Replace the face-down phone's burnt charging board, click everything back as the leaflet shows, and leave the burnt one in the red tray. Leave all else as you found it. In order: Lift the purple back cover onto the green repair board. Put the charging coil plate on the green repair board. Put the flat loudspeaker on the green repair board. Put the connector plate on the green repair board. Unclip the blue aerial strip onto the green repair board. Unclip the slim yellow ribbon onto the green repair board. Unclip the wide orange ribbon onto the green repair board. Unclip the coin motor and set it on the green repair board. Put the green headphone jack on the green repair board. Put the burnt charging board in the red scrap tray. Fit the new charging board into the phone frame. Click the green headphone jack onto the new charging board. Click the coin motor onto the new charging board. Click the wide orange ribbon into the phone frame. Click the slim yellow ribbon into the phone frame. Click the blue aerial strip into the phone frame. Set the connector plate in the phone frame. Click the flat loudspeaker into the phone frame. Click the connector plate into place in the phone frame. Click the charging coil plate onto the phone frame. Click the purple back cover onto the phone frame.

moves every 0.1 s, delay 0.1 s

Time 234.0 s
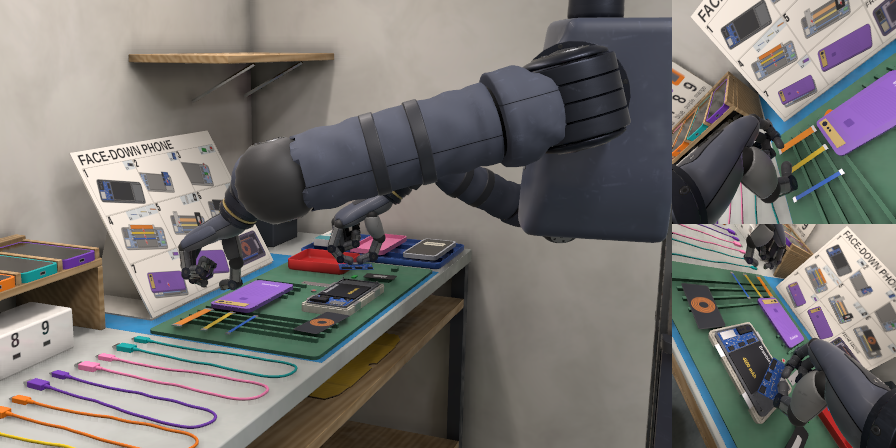C512 R508596625497600499400497496000t518535607i519555608m507545562r490543556l478542551e604579647 L452594576500600500591500459011t518472606i518435607m506457574r490460566l479461559e484537485

R504499506500519500500
R503500506500518500500
R503504506501517500500
R503508505501516499500
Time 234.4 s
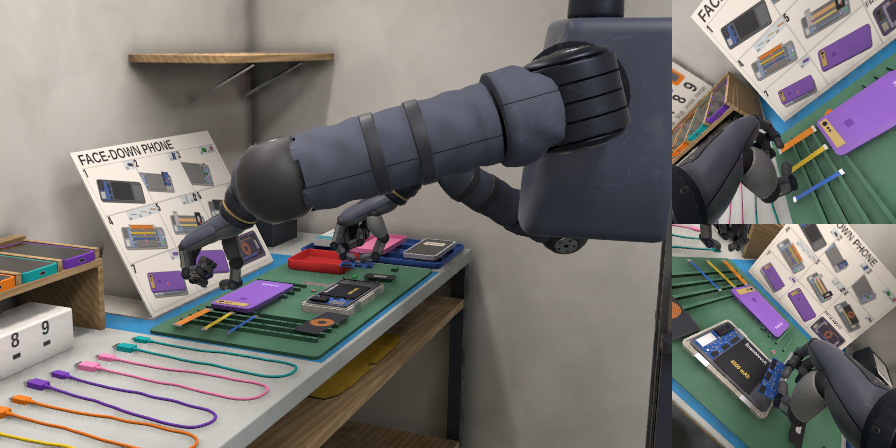C512 R510596628497600500403497523000t518535607i519555608m507545562r490543556l478542551e605583642 L452594576500600500591500459011t518472606i518435607m506457574r490460566l479461559e484537485

R502512504500512499500
R501514503500507500500
R501513501
R501510500
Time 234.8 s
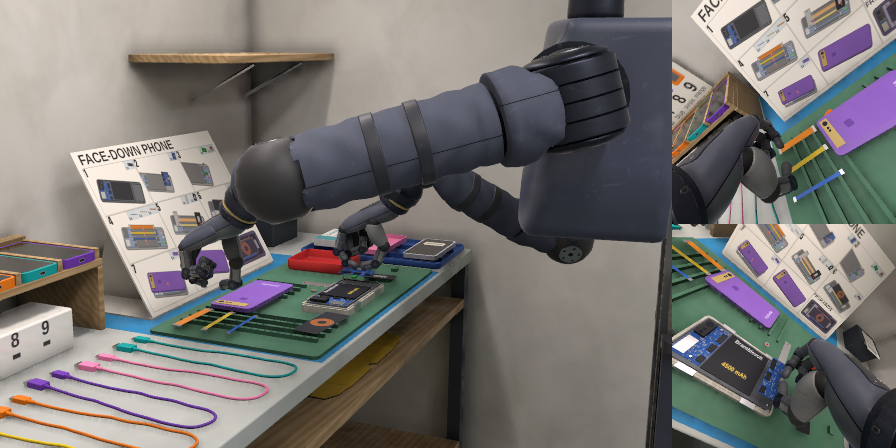C512 R510601629498600501408497540000t518535607i519555608m507545562r490543556l478542551e606586636 L452594576500600500591500459011t518472606i518435607m506457574r490460566l479461559e484537485

R500506500
hold
hold
hold
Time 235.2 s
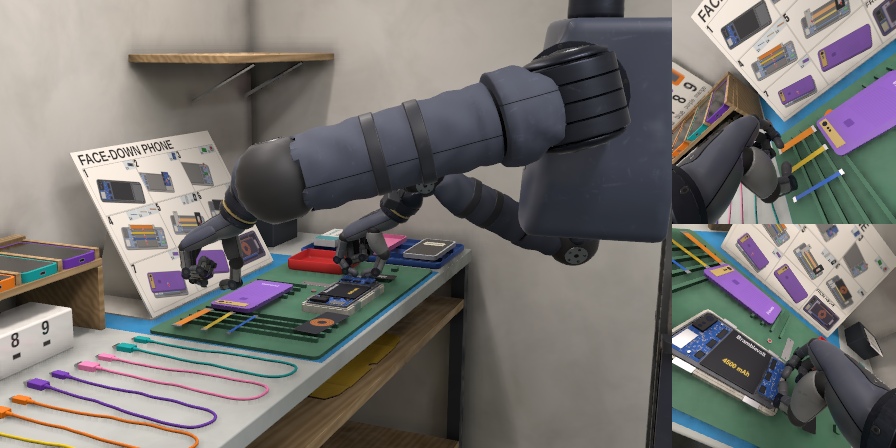C512 R511604629498600501409497540000t518535607i519555608m507545562r490543556l478542551e607586636 L452594576500600500591500459011t518472606i518435607m506457574r490460566l479461559e484537485

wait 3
R501502500499501502500
R501504500498501503500
R501504500498501503500
R500504500
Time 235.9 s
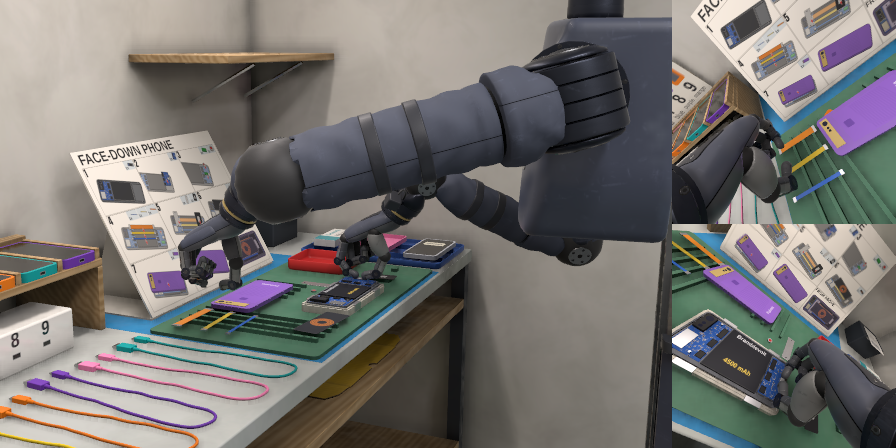C512 R511605629495600500409496541000t518535607i519555608m507545562r490543556l478542551e609586635 L452594576500600500591500459011t518472606i518435607m506457574r490460566l479461559e484537485

R500504500
R500503500
hold
R500502500
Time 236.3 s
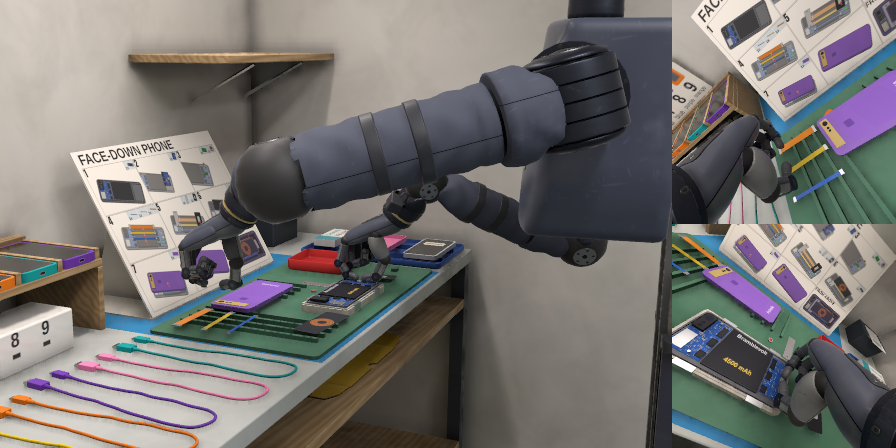C512 R511606629494600499409495542000t518535606i519555608m507545562r490543556l478542551e610587634 L452594576500600500591500459011t518472606i518435607m506457574r490460566l479461559e484537485

Rt500507496i502493495
hold
hold
R499502501
R498502501
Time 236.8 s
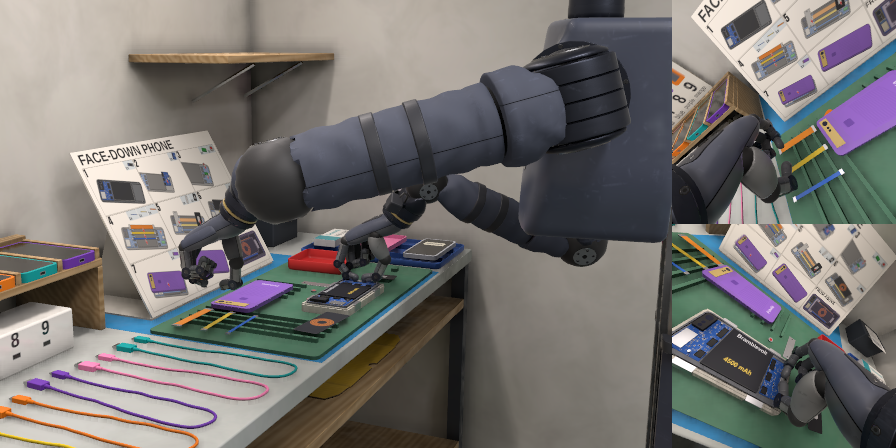C512 R511606629494600499409495542000t518535606i520555608m507545562r490543556l478542551e610587634 L452594576500600500591500459011t518472606i518435607m506457574r490460566l479461559e484537485

hold
R498502501
R499502500
R500502500
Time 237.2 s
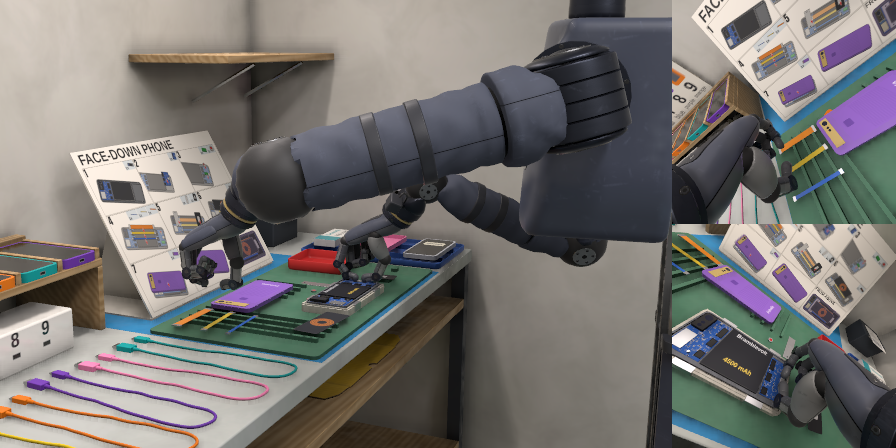C512 R511606629494600499409495542000t518535606i520554608m507545562r490543556l478542551e610587634 L452594576500600500591500459011t518472606i518435607m506457574r490460566l479461559e484537485

R501502499
R502502499
R502502499500499499500
R501502499499499497500
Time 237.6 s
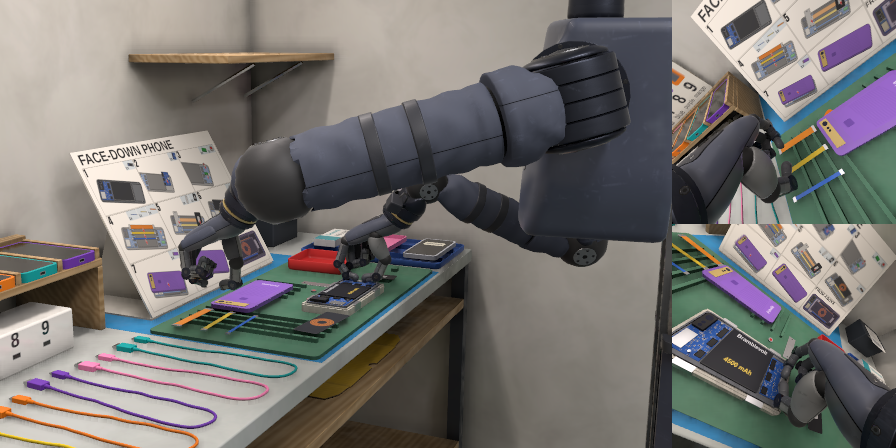C512 R511606629494600499409495542000t518535606i520555608m507545562r490543556l478542551e611587634 L452594576500600500591500459011t518472606i518435607m506457574r490460566l479461559e484537485

hold
R500502500499500498500
R500502501
R500502501500500500500
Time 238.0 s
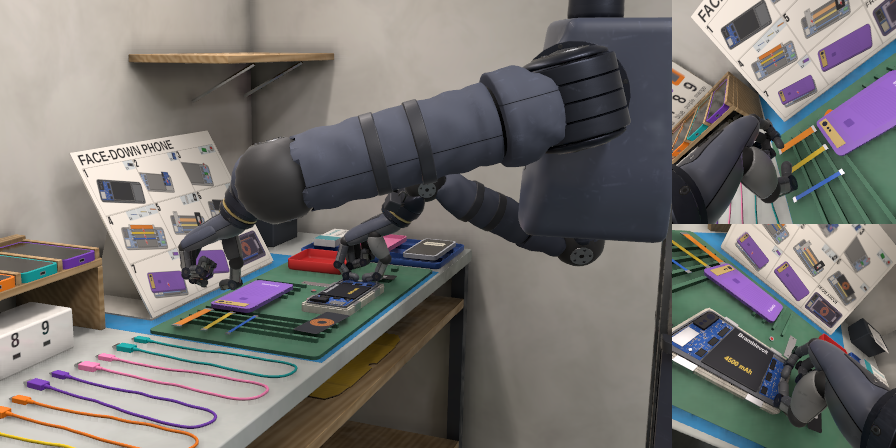C512 R511606629497600498409498541000t518535606i520555607m507545562r490543556l478542551e609586635 L452594576500600500591500459011t518472606i518435607m506457574r490460566l479461559e484537485

R500502501501500501500
hold
hold
R500502502
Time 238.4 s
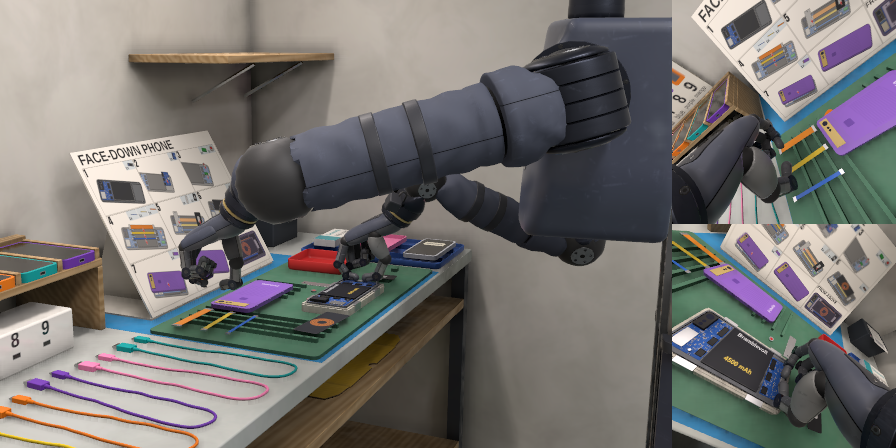C512 R511606629496600498409497541000t518535606i520555607m507545562r490543556l478542551e610586635 L452594576500600500591500459011t518472606i518435607m506457574r490460566l479461559e484537485

R501502503
R501502503502500499500
R500502502503500498500
R500502501503500498500
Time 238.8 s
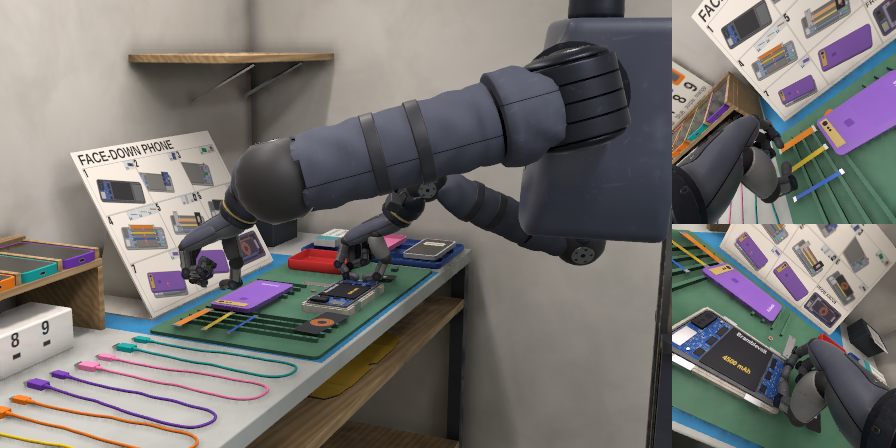C512 R511606630496600499409497541000t518535606i520555607m507545562r490543556l478542551e610586635 L452594576500600500591500459011t518472606i518435607m506457574r490460566l479461559e484537485

R500502501502500499500
R499502500
R499502500499500500500
hold
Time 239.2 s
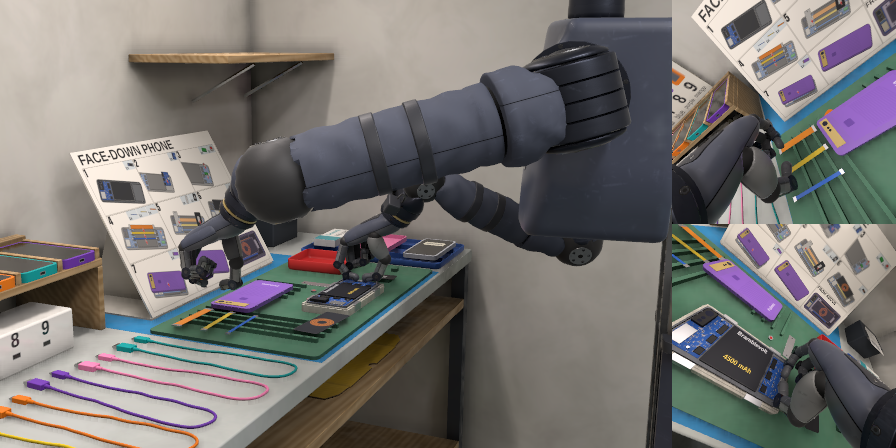C512 R511606630498600502409497541000t518535606i520554607m507545562r490543556l478542551e608587635 L452594576500600500591500459011t518472606i518435607m506457574r490460566l479461559e484537485

hold
hold
R500501500
R500500500t500505498i500495497
Rt500502499i500498499
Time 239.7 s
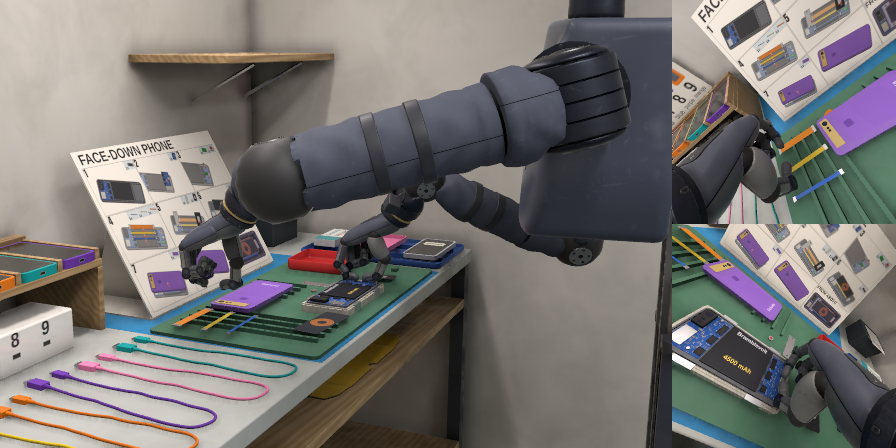C512 R511606630497600501409497541000t518535606i520555607m507545562r490543556l478542551e609587635 L452594576500600500591500459011t518472606i518435607m506457574r490460566l479461559e484537485

Rt500499500i500501500
Rt500498500i500502500
Rt500496501i500504500
Rt500496500i500505500
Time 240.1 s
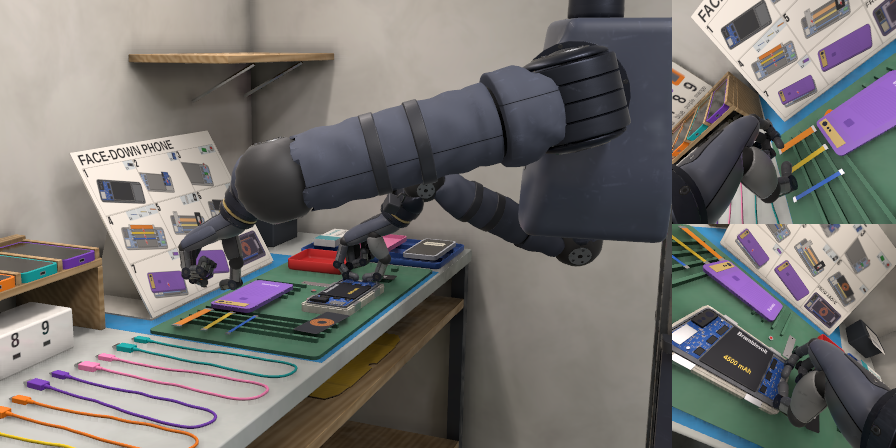C512 R511606630497600501409497541001t518534606i520555607m507545562r490543556l478542551e609587635 L452594576500600500591500459011t518472606i518435607m506457574r490460566l479461559e484537485

Rt500496501
Rt500497500i500505501
R499500500
Ri500504502
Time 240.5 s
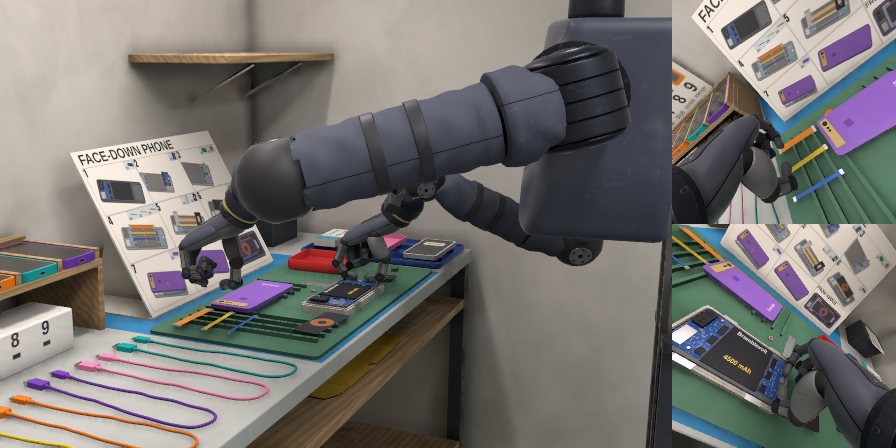C512 R511606630497600501409497541008t517529606i520559606m507545562r490543556l478542551e609586635 L452594576500600500591500459011t518472606i518435607m506457574r490460566l479461559e484537485

R499500500
R500498500t500502500i500503502
R500496500
R500491500t500502500i500502500m500499502r500499501l500499501
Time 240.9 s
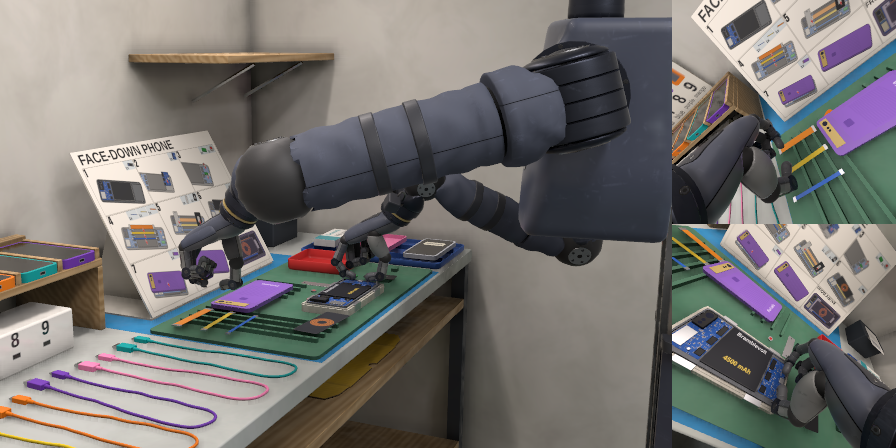C512 R511605630497600501409497541008t518530606i520562608m507545562r490543556l478542551e608586635 L452594576500600500591500459011t518472606i518435607m506457574r490460566l479461559e484537485

R500487500t500501500i499500499m500499506r500499502
R500491500i498500499r500498506l501498505
R500497500m500500506r500499504l501499504
Ri499500500m500500506l501499506
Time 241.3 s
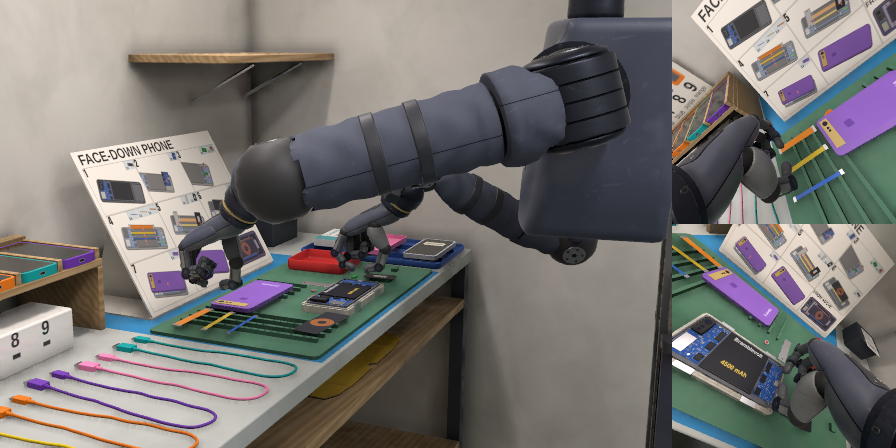C512 R511601630497600501409497541007t518532606i518562607m507544568r490541560l478540554e607586636 L452594576500600500591500459011t518472606i518435607m506457574r490460566l479461559e484537485

Rr500498503
Rm500500503r500498503l500499504
Rr500499503l500500502
Rr500500502
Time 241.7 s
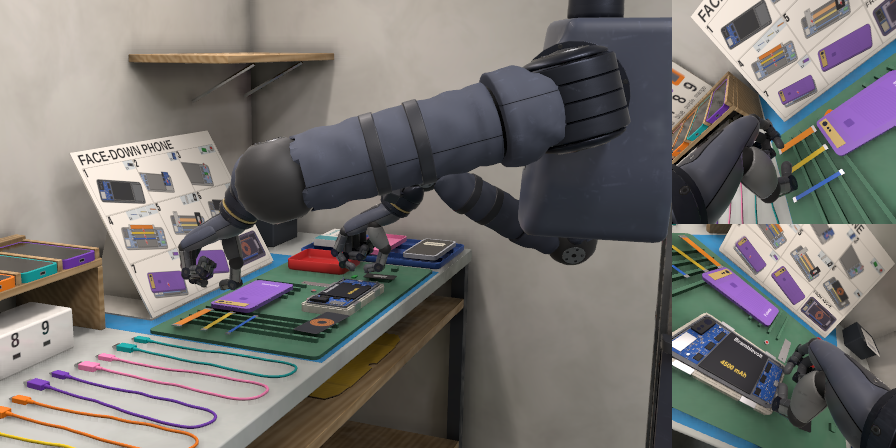C512 R511601630497600501409497541006t518532606i518562608m507544573r490539564l478539559e606586636 L452594576500600500591500459011t518472606i518435607m506457574r490460566l479461559e484537485

hold
Rr500501501
Rr500501501
R500499500t500498500i500502500
R500493500
R500487500
R500487501500497500500m500500501
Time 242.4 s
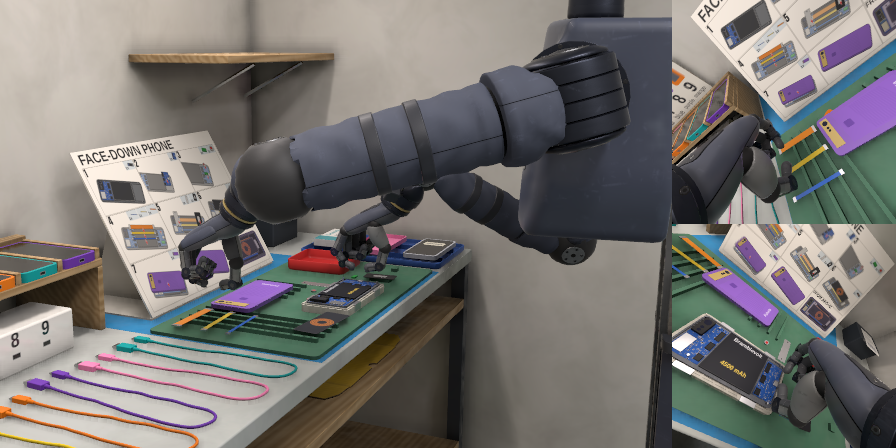C512 R511599630497600501409497541009t518530606i518564608m507544574r490540566l478539560e605586637 L452594576500600500591500459011t518472606i518435607m506457574r490460566l479461559e484537485

R500491503500493500500
R500496506500488500500
R499499509500484500500
R499500509500481500500
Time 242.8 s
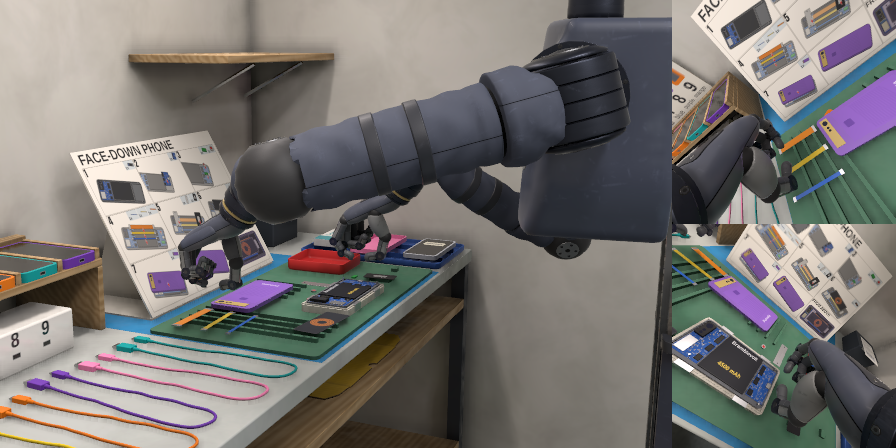C512 R511596631497600501405497532009t518530606i518564608m507544574r490540566l478539560e606584640 L452594576500600500591500459011t518472606i518435607m506457574r490460566l479461559e484537485

R499500509500480500500
R499500509500481500500
R499500510500481500500
R499499510500481500500
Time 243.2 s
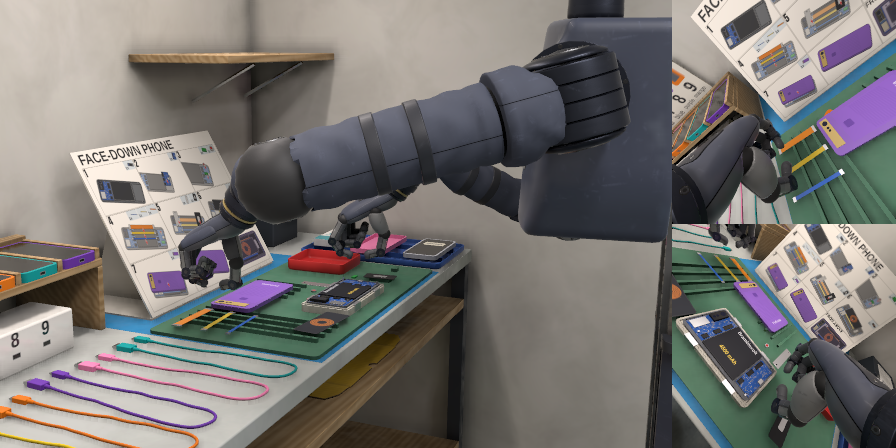C512 R510596635498600500400498501009t518530606i518564608m507544574r490540566l478539560e609575651 L452594576500600500591500459011t518472606i518435607m506457574r490460566l479461559e484537485

R499500509500481500500
R499500509500481500500e499488513
R499500509499481500500
R499499509499481500500
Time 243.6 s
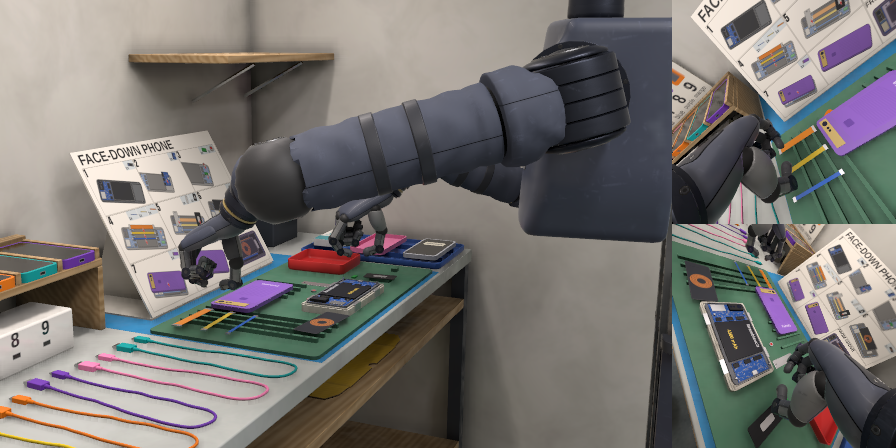C512 R510596639498600500404498472009t518530606i518564608m507544574r490540566l478539560e609569657 L452594576500600500591500459011t518472606i518435607m506457574r490460566l479461559e484537485

R499499509500481500500
R499500509500481500500
R499500510500481500500
R499500509500481500500
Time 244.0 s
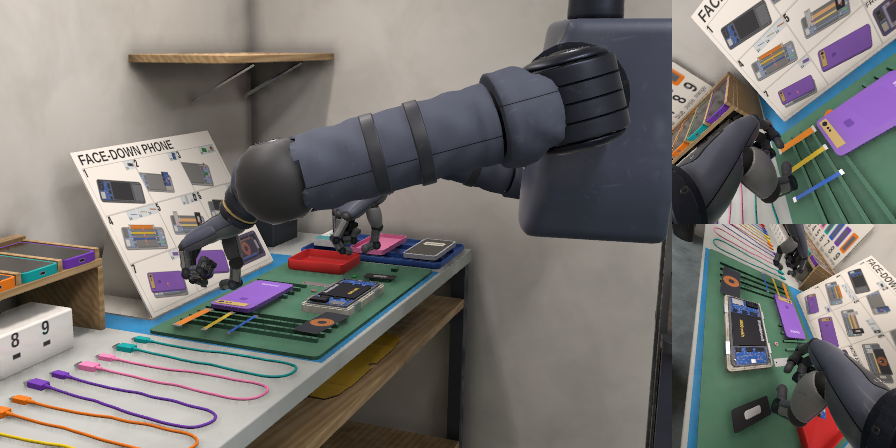C512 R509596643498600499414498450009t518530606i518564608m507544574r490540566l478539560e607565661 L452594576500600500591500459011t518472606i518435607m506457574r490460566l479461559e484537485

R499500509500481500500
R499500509500480500500
R499501509500481500500
R499505509500482500500
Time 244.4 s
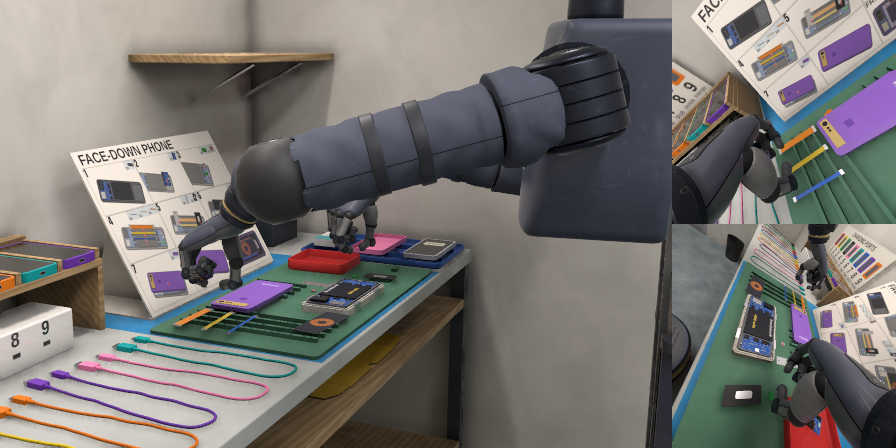C512 R509596647498600498434498425009t518530606i518564608m507544574r490540566l478539560e599563664 L452594576500600500591500459011t518472606i518435607m506457574r490460566l479461559e484537485

R499510507500484500500
R499516505500488500500
R499519503500493500500
R500518502
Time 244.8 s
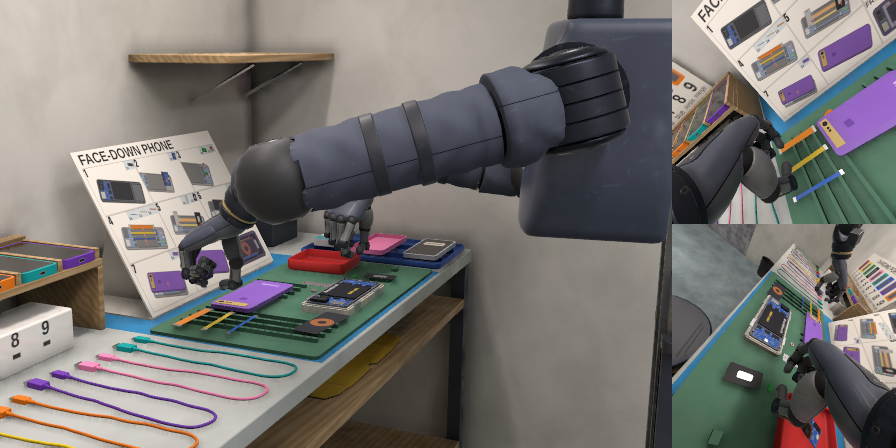C512 R508600650499600498450497414009t518530606i518564608m507544574r490540566l478539560e595563664 L452594576500600500591500459011t518472606i518435607m506457574r490460566l479461559e484537485

R500513501501499500500
R501507500
hold
hold
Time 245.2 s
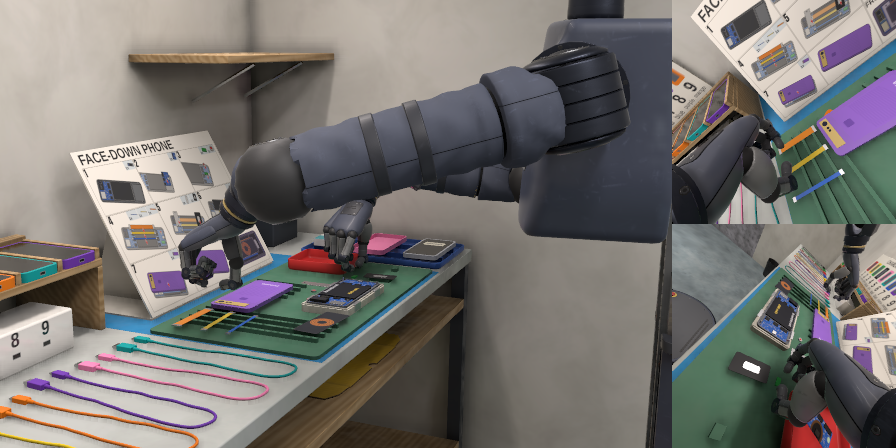C512 R509606650499600498452498412009t518530606i518564608m507544574r490540566l478539560e594565662 L452594576500600500591500459011t518472606i518435607m506457574r490460566l479461559e484537485

hold
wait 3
R499505500
R498509500
R498509500
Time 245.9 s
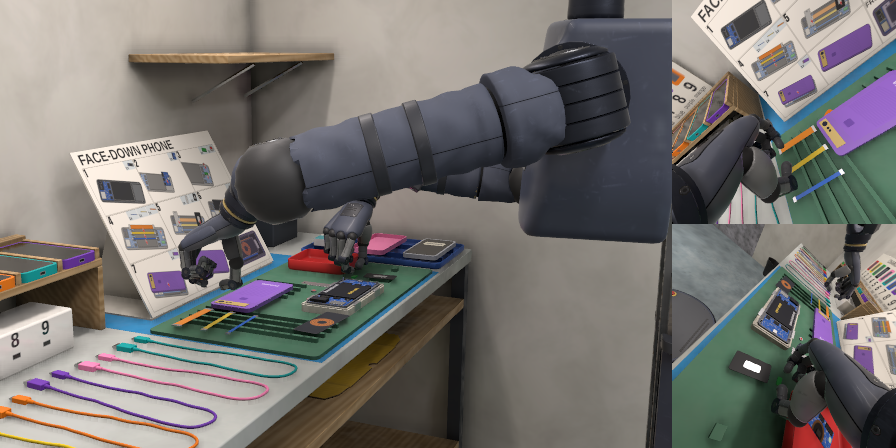C512 R508607650499600499452498412009t518530606i518564608m507544574r490540566l478539560e594565662 L452594576500600500591500459011t518472606i518435607m506457574r490460566l479461559e484537485

R499507501
R500505500
R501503500
R501502500
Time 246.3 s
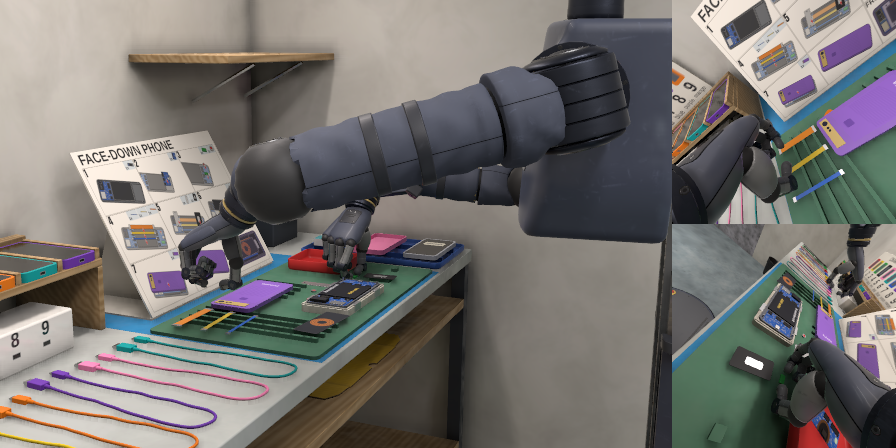C512 R508610651499600499452498412009t518530606i518564607m507544574r490540566l478539560e594566661 L452594576500600500591500459011t518472606i518435607m506457574r490460566l479461559e484537485

hold
Rt500499501i499500501
Ri499501501
Rt500504501i500497501
R500501500i500496501
Ri500495500
R501501500t500503500i501495500
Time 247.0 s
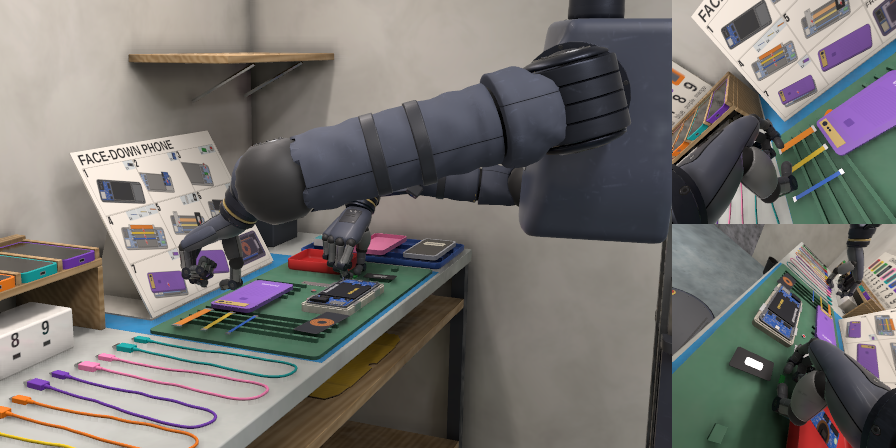C512 R508610650499600499452498412006t517532607i518562608m507544574r490540566l478539560e594566661 L452594576500600500591500459011t518472606i518435607m506457574r490460566l479461559e484537485

Ri501495500
Rt500502500i500495500
Rt500499499i500499499
Rt501501498i501497498m500500498r500500499l501500499
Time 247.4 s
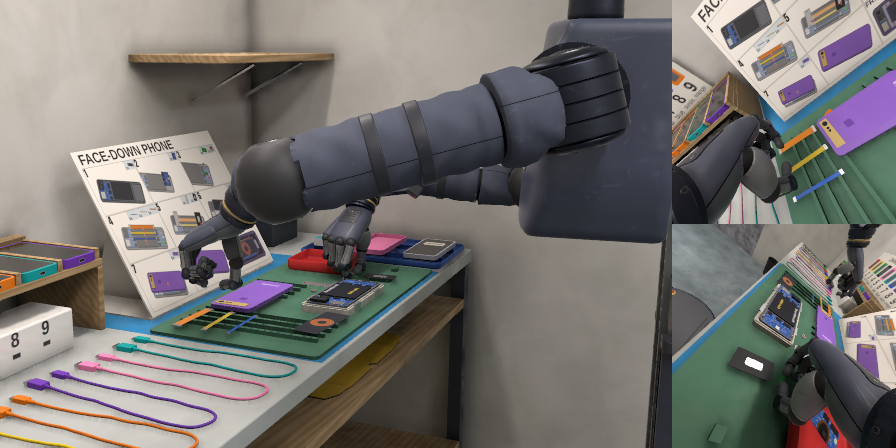C512 R508610650499600499452498412002t517534607i518558609m507544574r490540566l478539560e594566661 L452594576500600500591500459011t518472606i518435607m506457574r490460566l479461559e484537485

Rt501502498m500500497r500500497l501500497
Rt501504499i501496499m500500497
Rt500503499m500500497r500500497l500500497
R500499500m500500497r500500497l500500498
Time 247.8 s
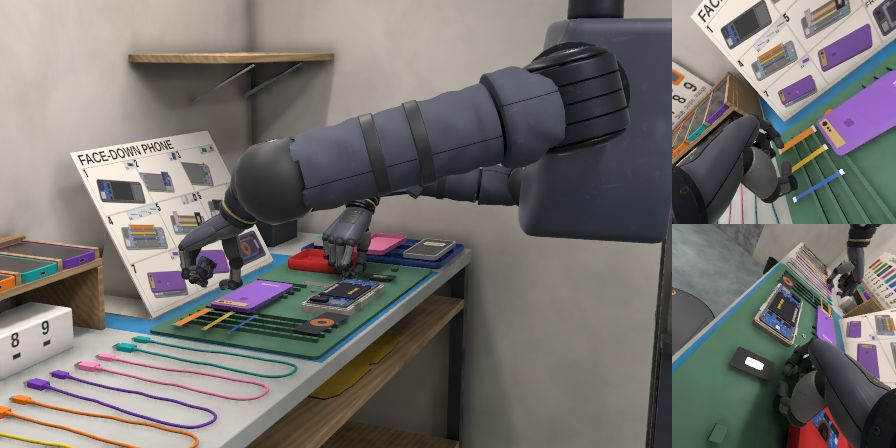C512 R508610651499600499452498412002t518534606i519558608m507544571r490540563l479539557e594566661 L452594576500600500591500459011t518472606i518435607m506457574r490460566l479461559e484537485

R500498500i500496498m500500497l500500498
R500496500t500504498i500495497m500500497r500501498l500501498
R500493500t500505498m500500497r500501498l500501498
R500491500
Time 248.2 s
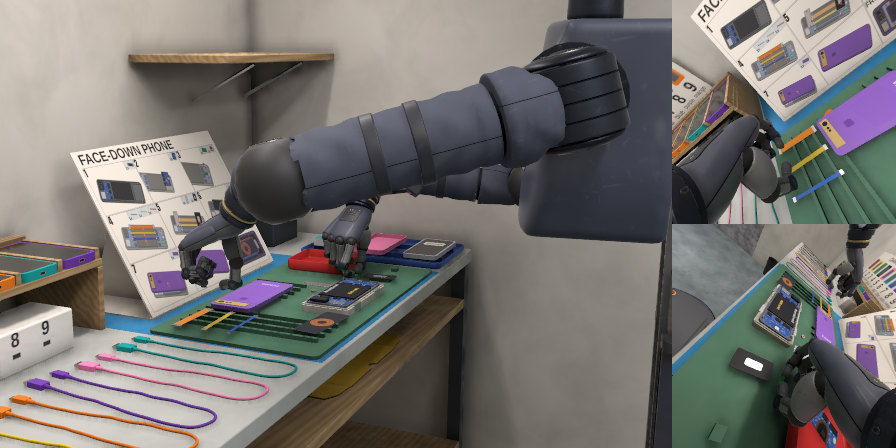C512 R508608651499600499452498412002t518533606i518558608m507544567r490541560l479540554e594566662 L452594576500600500591500459011t518472606i518435607m506457574r490460566l479461559e484537485

R500491500m500500497r500501497l500501498
hold
R500498500
Rm500501498r499501499l500501499
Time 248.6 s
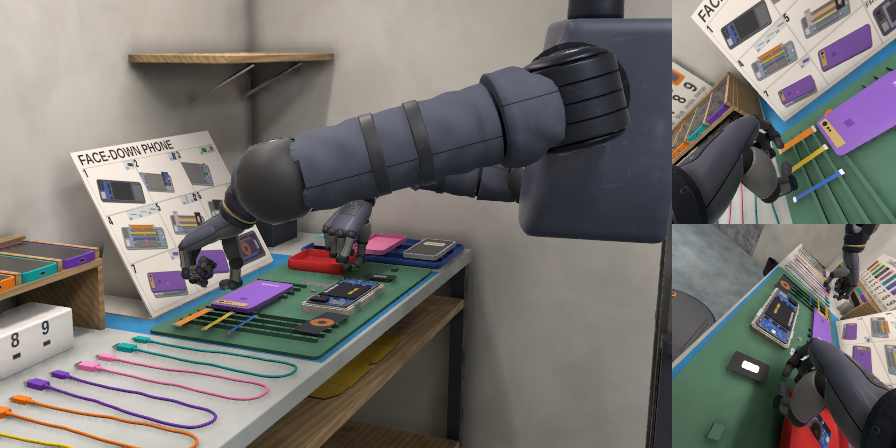C512 R508606651499600499452498412002t517533607i518558608m507544564r490542557l478541552e594565662 L452594576500600500591500459011t518472606i518435607m506457574r490460566l479461559e484537485

hold
hold
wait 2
R500487500
R500475499
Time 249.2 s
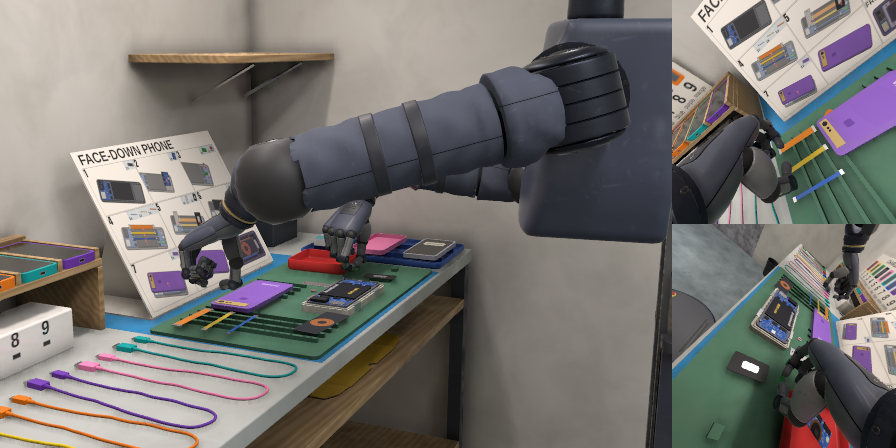C512 R508606651499600498452498412003t517533607i518558608m507545563r490542556l478542551e594564663 L452594576500600500591500459011t518472606i518435607m506457574r490460566l479461559e484537485

R502475492
R504484483
R507492470
R509498460
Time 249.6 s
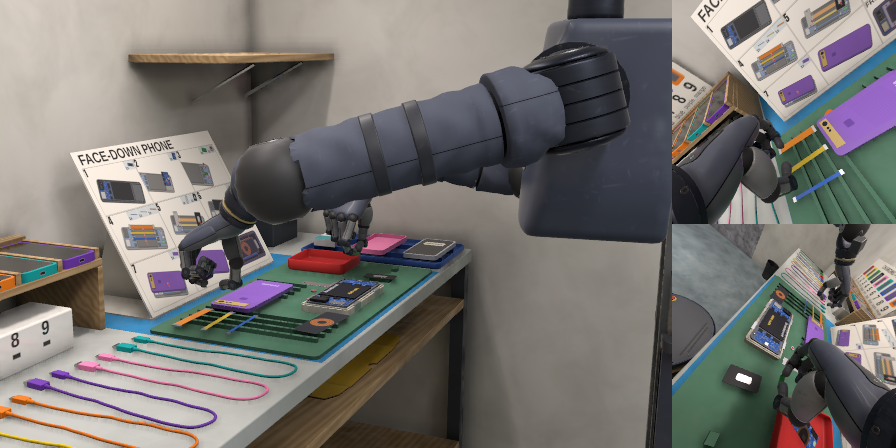C512 R509597647499600499452498412003t517533607i518558608m507545563r490542556l478542551e594562664 L452594576500600500591500459011t518472606i518435607m506457574r490460566l479461559e484537485

R510504456
R508508460
R506513471499500500500
R504517483
